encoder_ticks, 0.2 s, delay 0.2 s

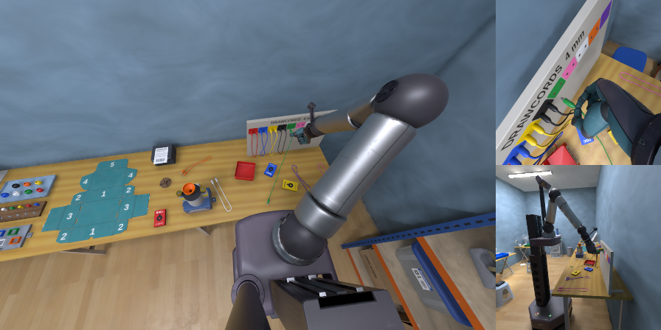R joints 45 44 25 105 -10 10 68, 569 -147 223, 36 62 -70, 30 -78 -54, 0, tips 18 38 106, 20 49 108, 7 45 62, -10 43 55, -22 42 50. Torso joints 791. Base. Camera 10 145 901, 51 -5 -86, -10 -99 0
2561,2547,2329,3237,1930,2166,2824,0,18,38,106,20,49,108,7,45,62,-10,43,55,-22,42,50,791,0,0,2048

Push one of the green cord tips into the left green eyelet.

2534,2561,2318,3203,1935,2173,2832,0,20,53,97,23,34,96,7,46,62,-10,44,56,-22,42,50,791,0,0,2048
